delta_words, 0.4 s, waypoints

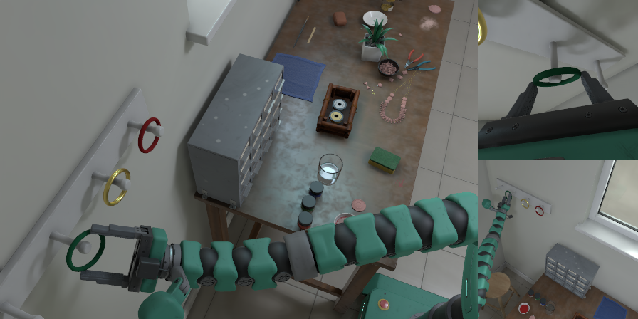R -276 713 272, -91 -42 -2, -29 66 -69, 78. Camera 2069, -2 84 54, 100 2 0

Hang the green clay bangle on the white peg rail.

R left 22 down 20 away 9 tipaway 0 close 3
